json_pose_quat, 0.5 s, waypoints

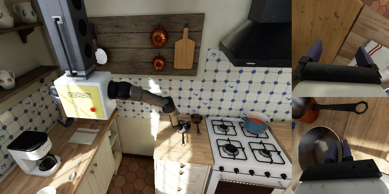R 374 -696 56, 41 -62 -67, -90 -40 -18, 17. L 419 244 79, 6 -12 -99, -97 -24 -3, 94. Base. Camera -822 -553 1178, 83 17 -53, 17 -98 -5
{"right": {"position": [0.374, -0.696, 0.056], "rotation": [0.147, 0.746, -0.529, 0.378], "gripper": 0.017}, "left": {"position": [0.419, 0.244, 0.079], "rotation": [0.028, 0.784, -0.617, 0.063], "gripper": 0.094}, "base": [0.000, 0.000, 0.000]}

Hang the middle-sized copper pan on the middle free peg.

{"right": {"position": [0.374, -0.697, 0.057], "rotation": [0.146, 0.746, -0.528, 0.378], "gripper": 0.000}, "left": {"position": [0.419, 0.243, 0.079]}, "base": [0.000, -0.001, 0.000]}
